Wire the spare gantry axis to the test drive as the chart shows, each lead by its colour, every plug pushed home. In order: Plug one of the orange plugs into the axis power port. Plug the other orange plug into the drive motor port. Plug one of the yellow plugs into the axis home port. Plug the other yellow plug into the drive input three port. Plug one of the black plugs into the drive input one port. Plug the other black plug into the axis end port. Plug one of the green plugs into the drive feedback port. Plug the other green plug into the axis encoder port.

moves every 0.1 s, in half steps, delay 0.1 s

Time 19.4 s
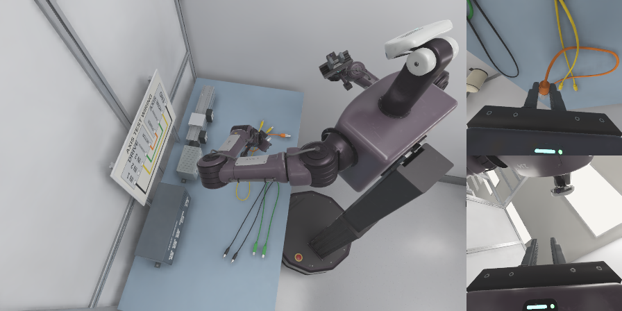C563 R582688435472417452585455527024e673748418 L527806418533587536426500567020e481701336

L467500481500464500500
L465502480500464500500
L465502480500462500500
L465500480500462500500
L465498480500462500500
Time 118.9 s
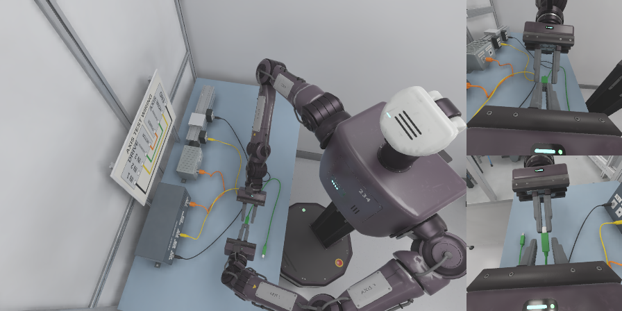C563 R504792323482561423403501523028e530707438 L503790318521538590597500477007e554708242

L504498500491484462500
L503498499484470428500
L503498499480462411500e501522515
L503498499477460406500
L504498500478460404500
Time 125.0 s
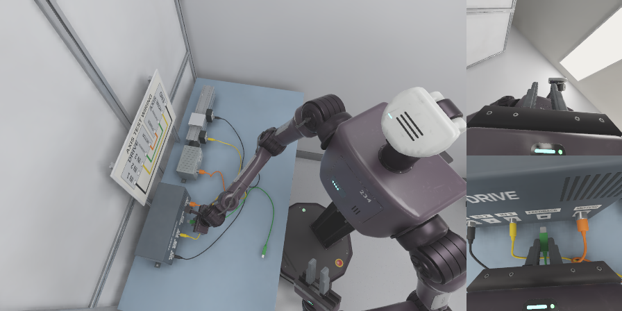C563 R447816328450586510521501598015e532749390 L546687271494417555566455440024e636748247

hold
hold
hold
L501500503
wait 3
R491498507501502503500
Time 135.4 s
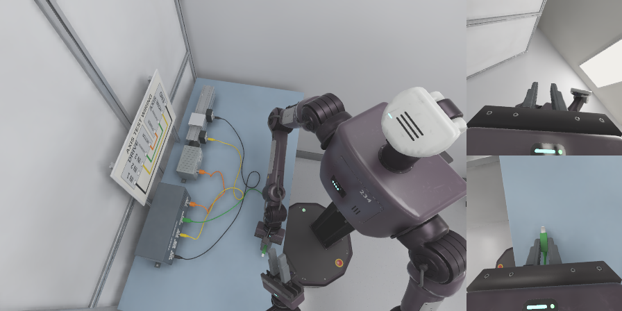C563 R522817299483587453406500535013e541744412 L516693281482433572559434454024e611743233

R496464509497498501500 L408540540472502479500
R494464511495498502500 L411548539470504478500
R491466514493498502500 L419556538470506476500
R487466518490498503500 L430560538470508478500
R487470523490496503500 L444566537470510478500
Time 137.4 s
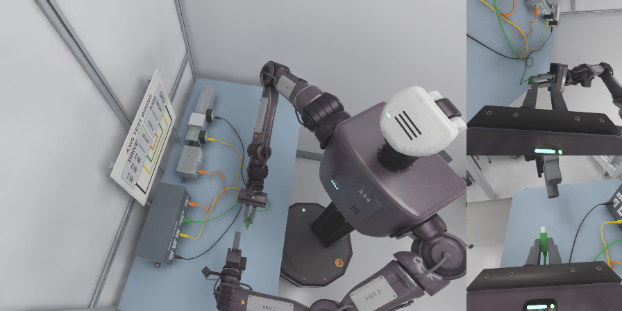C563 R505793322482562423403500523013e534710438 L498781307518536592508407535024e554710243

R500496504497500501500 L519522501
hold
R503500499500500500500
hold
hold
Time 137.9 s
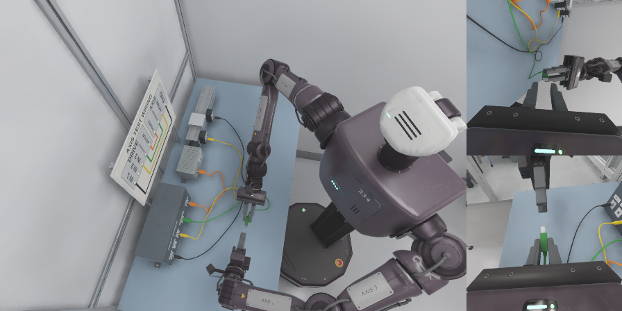C563 R504793323482561423403500523013e534709439 L500785307521539590509408538024e553710244

hold
hold
hold
R505496498 L507496498
hold
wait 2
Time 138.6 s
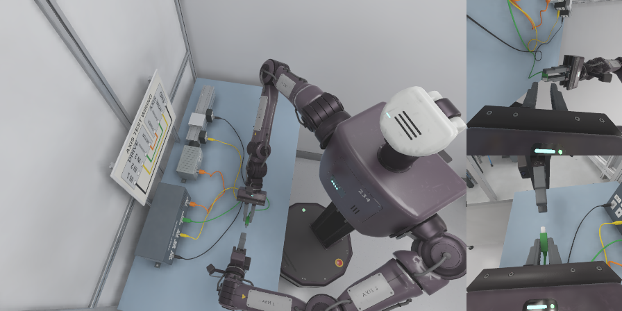C563 R504792323482561423403500523013e534709439 L501785307521539590509408538024e554710243

L506506517
L511514534
L515516540
L513512535500500500500
L510510529
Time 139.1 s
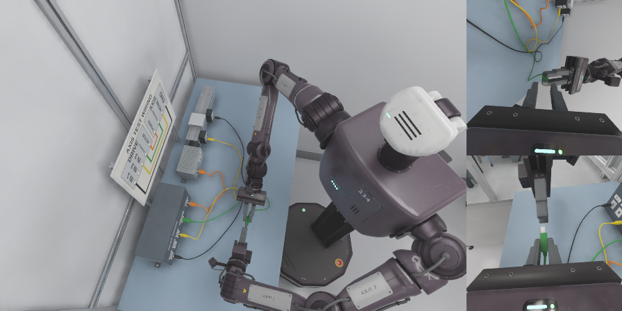C563 R504792323482561423403500523013e534709439 L502788315521539590509408538024e554714245

L509506521
L508504512
L506502507
hold
hold
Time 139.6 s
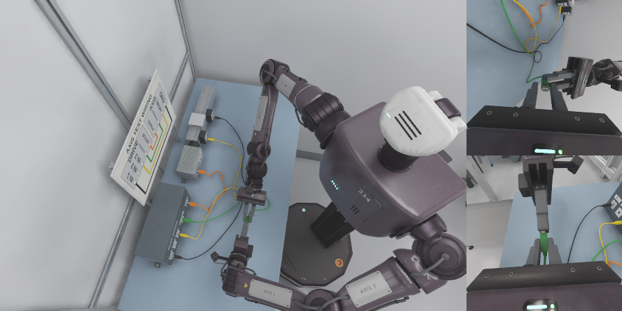C563 R504792323482561423403500523013e534709439 L503790318521539590509408538024e554715247

L503498499500500500476
hold
hold
hold
hold
hold
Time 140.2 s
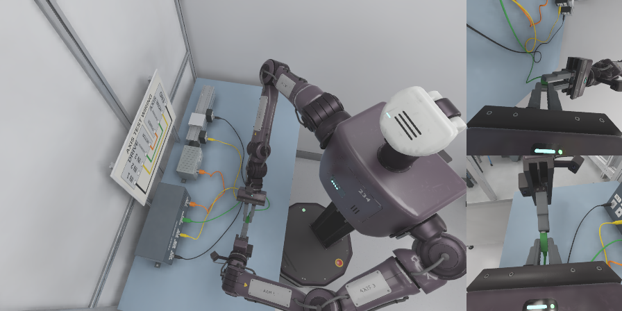C563 R504793323482561423403500523013e534710439 L503790319521538590509408537011e554715247

R503498499500500500515
hold
hold
hold
hold
hold
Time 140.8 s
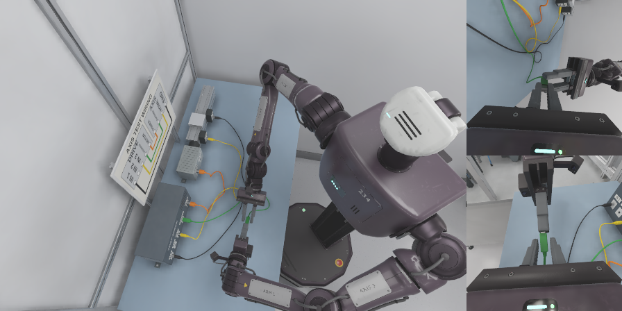C563 R504792323482561423403500523028e534710439 L503790318521539590509408538011e554715247

L504496500502502507500
L504498500509516538500
L504498500518532573500
L504498500520538589500
L503496499523540594500
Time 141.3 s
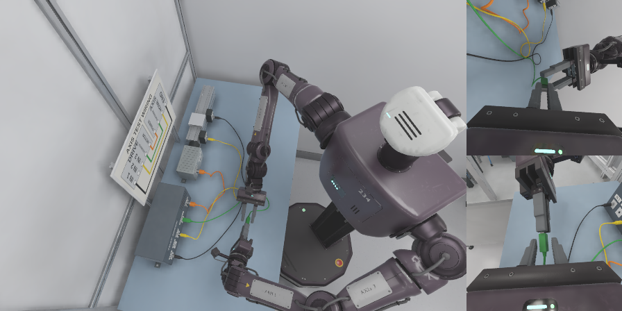C563 R504793323482561423403500523028e534710439 L503790318521539590556420522011e554713244

L503498499522540596500
L503498499523540594500
L504498500520536582500
L504498501517530568500
L504498500511520549500
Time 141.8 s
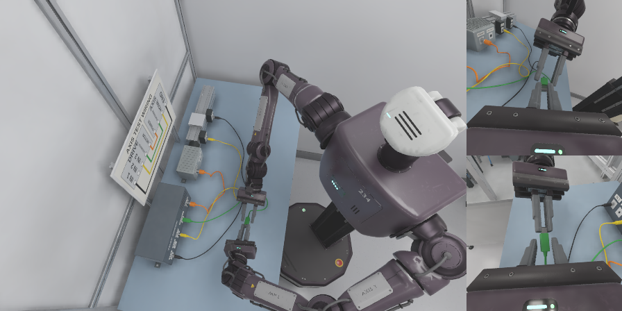C563 R504793323482561423403500523028e534710439 L503790318522538590597486482011e554709242

L503498499506512530500
hold
L502498501501500503500
L504498500
R503498499500500500472 L504498500500500500500
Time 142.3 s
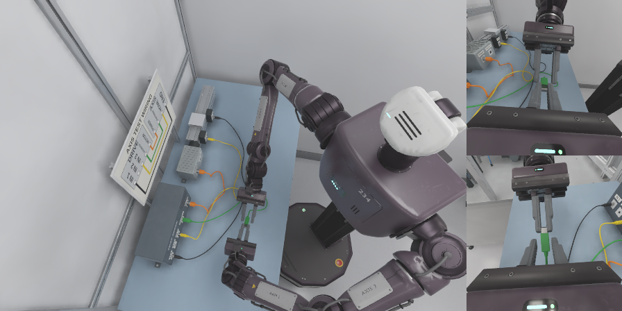C563 R504793323482561423403500523028e534710439 L503790318521539590597500477011e554709241

hold
hold
hold
hold
hold
hold
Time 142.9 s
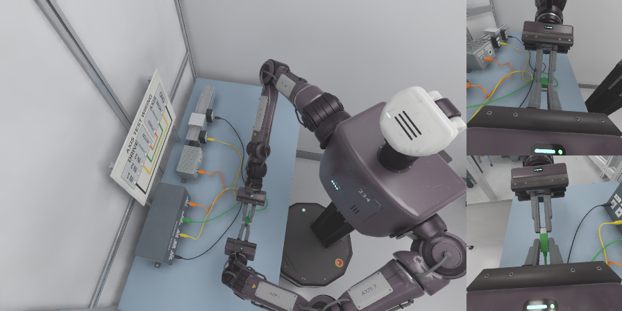C563 R504792323482561423403500523015e534710439 L503790318521539590597500477011e554709241

hold
L503498499500500500513
hold
hold
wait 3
R502498501 L503496493
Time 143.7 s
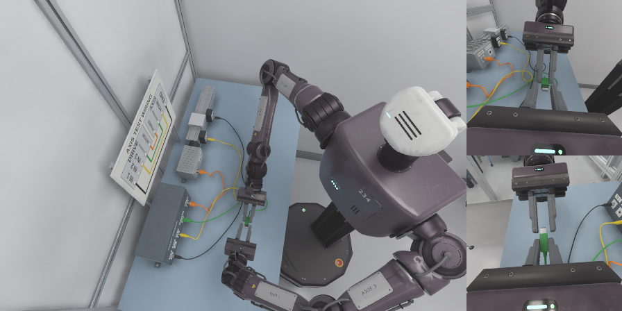C563 R504792323482561423403501523015e534710439 L503790318521539590597499477024e554709241

L499490480
L495482462
L490474441
R500500506502504501500 L482456446505498498500
R494502517502510501500 L468432471512494490500
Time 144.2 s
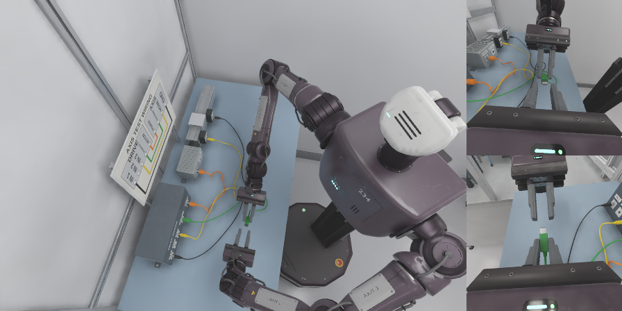C563 R504792323482561423403500523015e534709439 L501785309521538590597499477024e555705237

R485506533504520500500 L459414491517490483500
R478510547507528498500 L456404497520490480500
R474510552507532498500 L460398493523490479500
R473510554508532496500 L463396490525490479500
R475510557508534496500 L469396486526490478500
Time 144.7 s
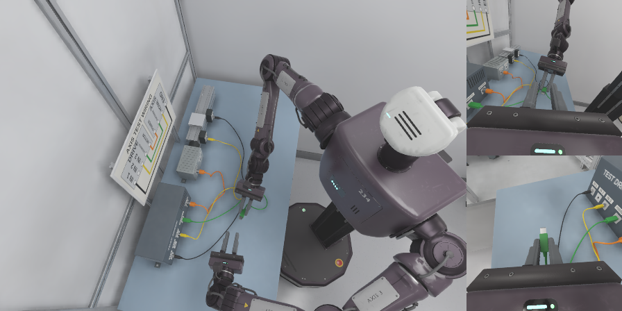C563 R498795334466565432411500545015e533703441 L489761306518518597598486485024e555703236

R475510557508534496500 L476398485527490478500e503504499
R475510557508534496500 L483400483529490481500
R474512559507534494500 L490402481529492481500
R476512559507534494500 L499406480529494481500
R476510557507534494500 L510410480530494481500
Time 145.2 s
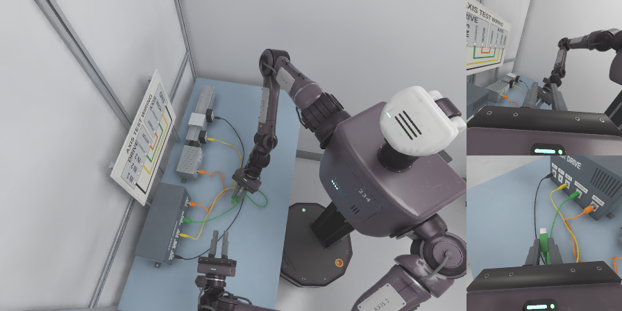C563 R490798351451571450429501571015e532697442 L483733301510490599594470487024e559705231

R476510557507534494500 L519414477532494482500
R476510557507534494500 L528418472532496482500
R476510557505534493500 L539422470532500482500
R478510560505534493500 L550426470532500482500
R478512560505534493500 L559432469532502482500
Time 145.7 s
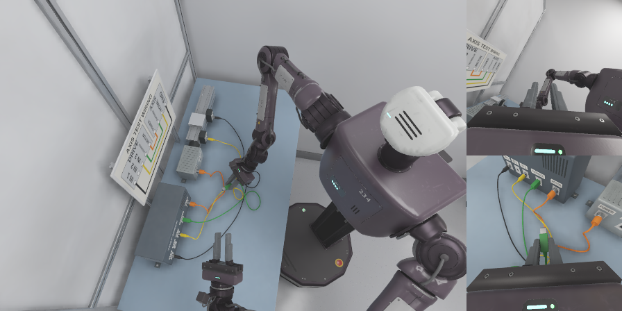C563 R483802367443577471456501590015e530693442 L489711294503461592588458480024e574719224

R478510558503534493500 L570438467533504485500
R478510558503534493500 L580444464531504486500
R480510559504534491500 L588452460531506486500e585580536
R480510559504534491500 L594458460531508486500
R480510559501534492500 L597466464529508485500
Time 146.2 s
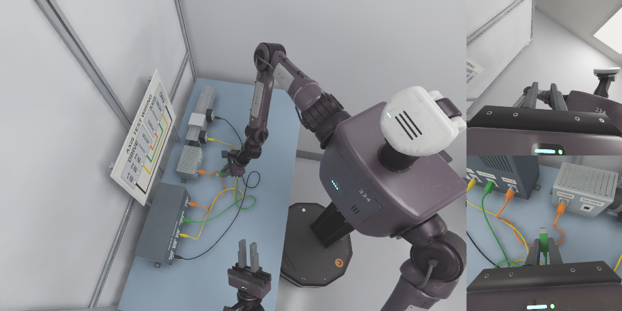C563 R477805383443582493487500599015e527689441 L509695284497436577580453464024e598740231

R479510556499534491500 L598470466526510488500
R478512558501534492500 L600476467525512490500
R472518552501530492500 L600482467525512490500
R462530544500522494500 L597486468522510491500
R463536529500514496500e525562501 L582488475517510494500
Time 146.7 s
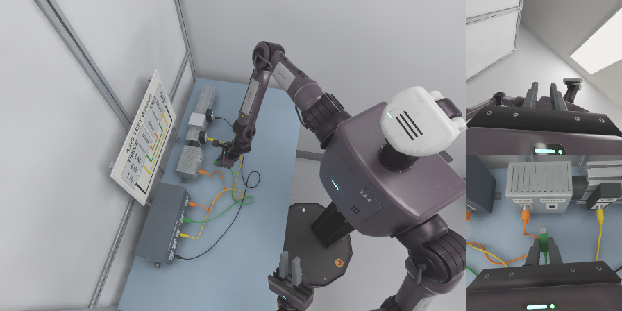C563 R469810398450586509517500599015e529694441 L535689274495421561571454447024e624751247

R471532515e518554496 L560492482513508494500
R479520505 L537496488
L517498494504502501500
hold
hold
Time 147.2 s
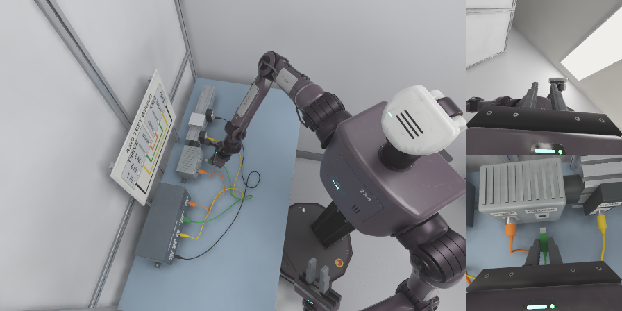C563 R463816402451587511521500598015e532702440 L546688271494417556567455440024e631752254

hold
hold
hold
R502496501
L503500497
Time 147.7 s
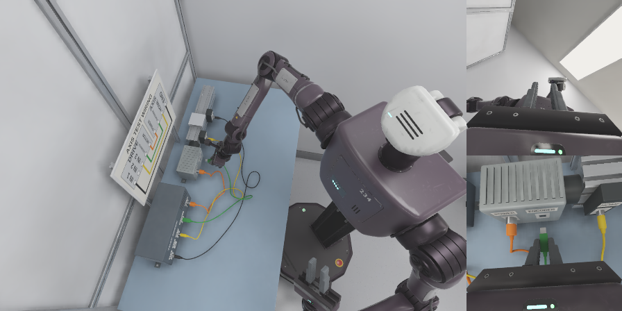C563 R463816402451587511521500598015e531702440 L546687271495417556567456440024e631752254

hold
hold
hold
R492494504500502500500
R480492507
R481494506
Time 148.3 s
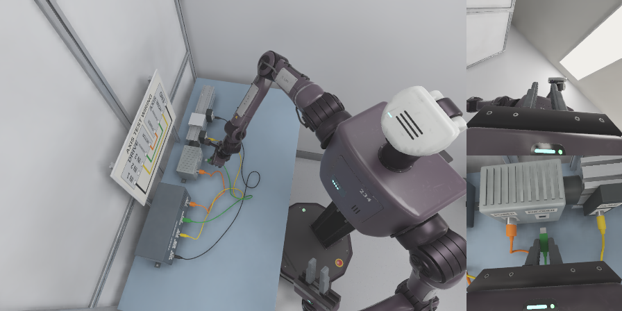C563 R461815403451587511522500598015e531702440 L546688271495417556567456440024e631752254

R489496502
R491496501
R491498501
R490498503
R490496503
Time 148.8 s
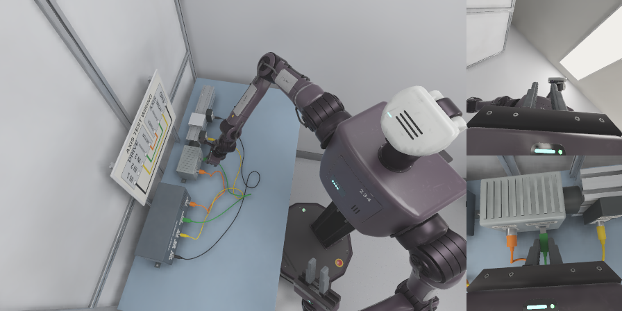C563 R457815403452587511522500598015e531704440 L546688271495417556567456440024e631752254

R490496503
R490496505
R490496503
hold
hold
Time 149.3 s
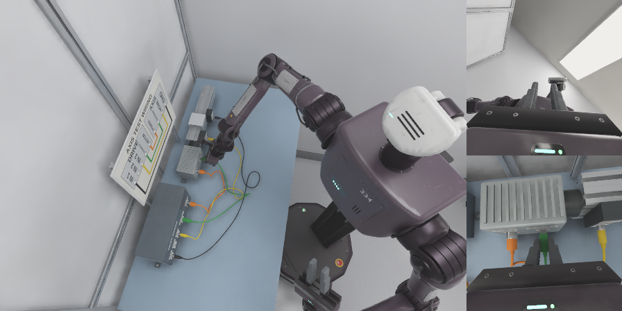C563 R456815404452587511522500598015e531705439 L546688271495417555567456440024e631752253

hold
R490496503500502504500
R483496504
R476496506500500504500
R472494507
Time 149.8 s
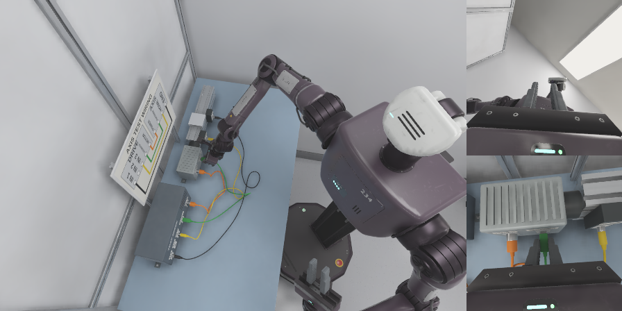C563 R455815404452587511522500598015e531706439 L546688271495417555567456440024e631752253

R474494507
R483494504
R494496504
R506498502
R508500501
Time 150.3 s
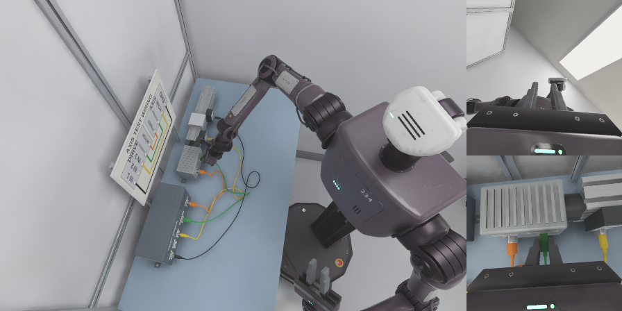C563 R454815404451586511522500598015e531705439 L545688271495417555567456440024e631752253

hold
R506498500
hold
R506498500500500500515
hold
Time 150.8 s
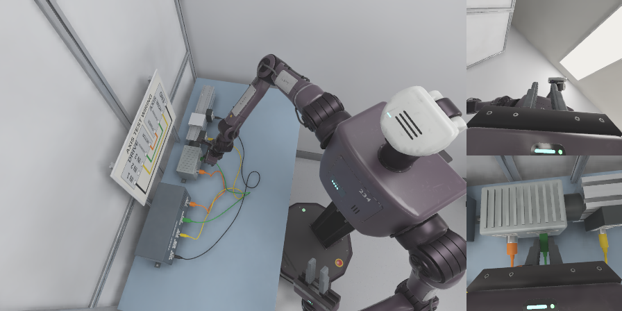C563 R454815404450586511522501598015e531705439 L545688271494417555567456440024e631752254

hold
hold
R505494498
R512476496
R523454496502500501520
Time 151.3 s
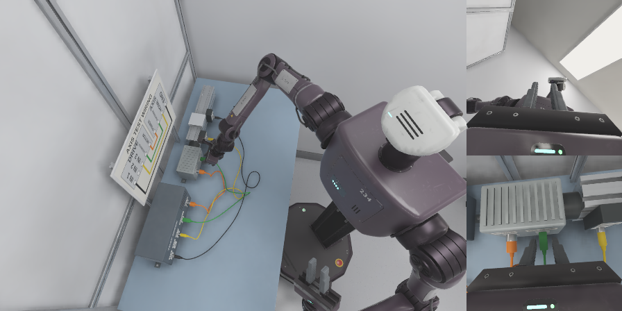C563 R456813404450586511522501598030e531702440 L546688271495417556567456440024e631752254

R541432492
R559422486
R573424481e439358462
R584428482e463382461
R585430485500502500500e482398463
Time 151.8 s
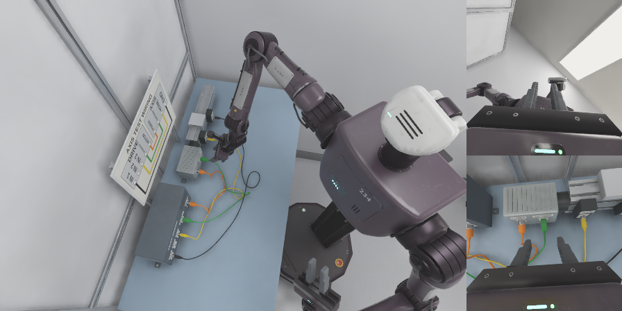C563 R472794400450586511522500598050e517668434 L545688271495417555567456440024e631752254

R582438486e490416464
R566452490
R546466492
R524482494
R507494498
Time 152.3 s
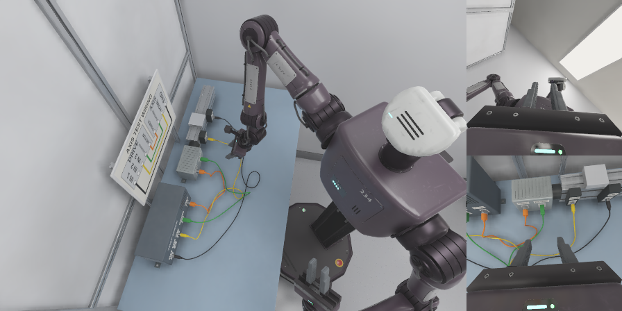C563 R486783397450586511522500597050e516653427 L546688271495417555567456440024e631752254

hold
hold
R504498500
hold
hold
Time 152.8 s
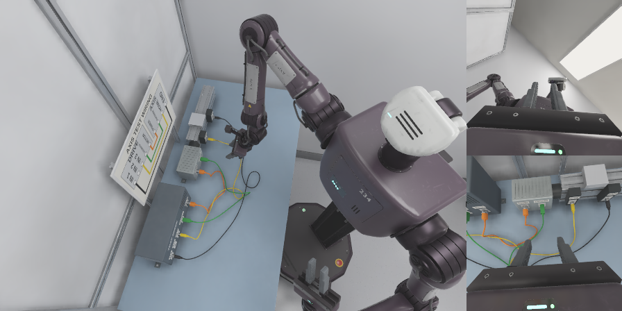C563 R486783397450586511522500597050e516653427 L546688271495417556567456440024e631752254

R503498497
hold
hold
hold
hold
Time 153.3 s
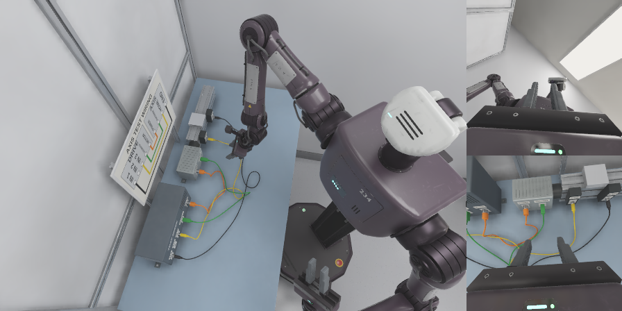C563 R486783397450586511522500597050e516653427 L546688271495417556567456440024e631752254

hold
hold
hold
hold
hold
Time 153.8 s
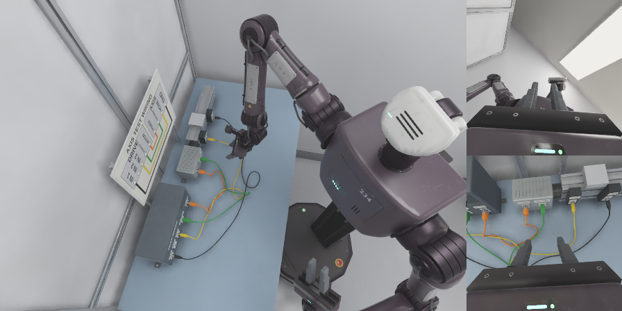C563 R487783397450586511522500597050e516653427 L546688271495417556567456440024e631752254

done
